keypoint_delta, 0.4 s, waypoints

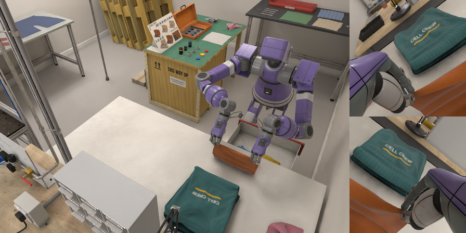R 228 1110 1016, 0 100 0, -56 0 -83, 0, tips 16 42 122, 21 57 125, 5 57 124, -12 54 121. L 405 1110 898, 0 100 -1, 56 1 83, 0, tips 16 -43 122, 21 -57 124, 4 -57 124, -13 -54 122. Base. Camera 2067, -1 67 75, 100 2 0

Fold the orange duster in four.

R484529477500499500500499500t500511496i499492497m500498499r500501500 L484529476501499501501499501t501490496i499507498m500502499r500498500 B500500500
